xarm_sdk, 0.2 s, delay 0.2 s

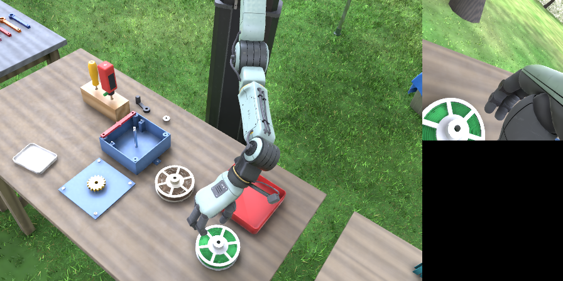R 759 68 100, -1 -1 -100, 62 -79 0, 44, tips 19 24 148, 31 87 150, 8 88 149, -13 48 79. Camera 1288 113 1021, -67 -10 -74, -22 97 7
arm.set_servo_cartesian([758.9, 67.6, 100.4, -179.8, 0.9, 38.1])
arm.set_gripper_position(325)
arm.move_thumb(19.2, 24.5, 148.3)
arm.move_index(31.3, 87.3, 149.8)
arm.move_middle(8.2, 87.9, 149.1)
arm.move_ring(-13.2, 48.4, 79.3)

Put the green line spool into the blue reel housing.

arm.set_servo_cartesian([783.0, 90.5, 80.5, -179.6, 0.2, 43.1])
arm.set_gripper_position(326)
arm.move_thumb(19.2, 24.4, 148.3)
arm.move_index(31.3, 86.7, 149.7)
arm.move_middle(8.1, 88.0, 149.1)
arm.move_ring(-13.2, 48.3, 79.3)
